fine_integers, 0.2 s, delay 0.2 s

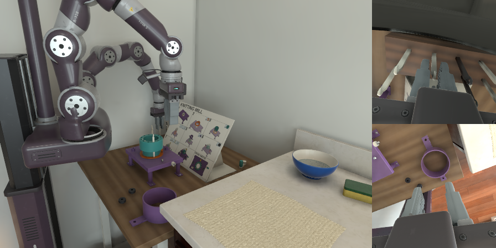R 330 -233 353, 0 0 -100, 1 -100 0, 36. L 463 397 102, 0 1 -100, 97 23 1, 17. Base. Camera 84 -978 599, 35 88 -32, 93 -37 1
32955,-23257,35268,-31380,-90,68,3638,46334,39655,10167,-19432,-24662,-123,1691,0,0,0

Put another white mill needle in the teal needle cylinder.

32952,-23272,35266,-31378,-90,72,3638,46418,39582,10214,-19441,-24656,-159,0,22,8,-4
